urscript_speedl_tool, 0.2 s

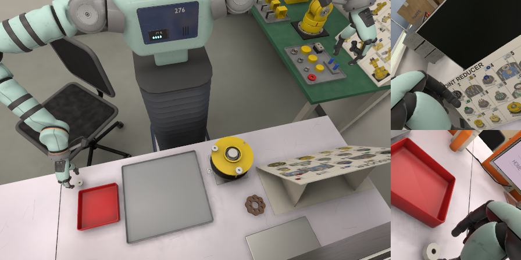R -446 780 240, -1 100 0, -6 0 -100, 23, tips 13 15 104, 12 64 106, 5 36 62. L 401 389 455, 0 100 0, -57 0 82, 20, tips 13 -16 105, 13 -62 106, 5 -36 62. Base. Camera 832, 0 86 50, 100 -1 0

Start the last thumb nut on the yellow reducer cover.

speedl(in_tool([0.010, -0.004, 0.092, 0.00, 0.00, 0.00]), a=5) # right
rq_move(182) # right
set_thumb([0.000, 0.000, 0.000]) # right
set_index([0.000, 0.000, 0.000]) # right
set_middle([0.000, 0.000, 0.000]) # right
speedl(in_tool([0.000, 0.000, 0.000, 0.00, 0.00, 0.00]), a=5) # left
rq_move(190) # left
set_thumb([0.000, 0.000, 0.000]) # left
set_index([0.000, 0.000, 0.000]) # left
set_middle([0.000, 0.000, 0.000]) # left
set_base([0.000, 0.000, 0.00])
